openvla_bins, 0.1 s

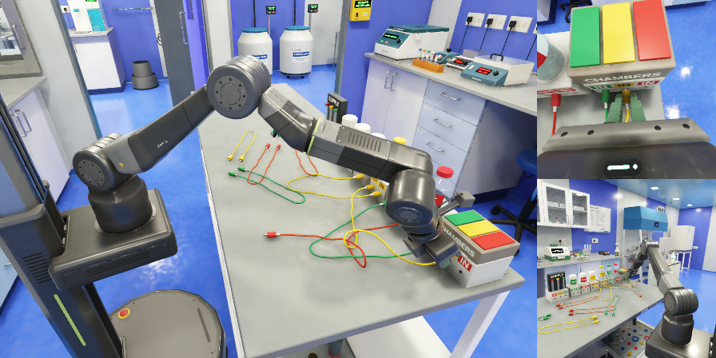R 372 173 673, 55 61 57, 26 52 -81, 13. Base. Camera 547, -2 -85 -53

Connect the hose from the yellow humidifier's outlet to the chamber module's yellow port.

130 128 128 128 128 128 0 128 128 128
